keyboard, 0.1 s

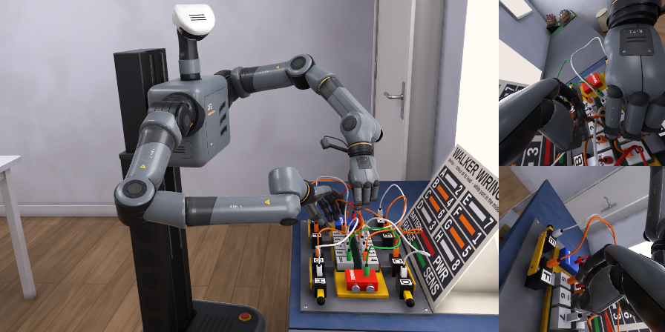R 190 525 1146, 48 88 3, 42 -26 87, 22, tips 17 27 124, 25 66 125, 6 66 124, -16 81 121. L 264 484 1130, 0 100 0, -3 0 100, 0, tips 17 -41 108, 24 -51 110, 6 -45 63, -14 -42 56. Base. Camera 623, -1 30 95, 100 5 0

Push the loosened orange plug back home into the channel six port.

R> d3 w1 k2 l1 L> d3 r1
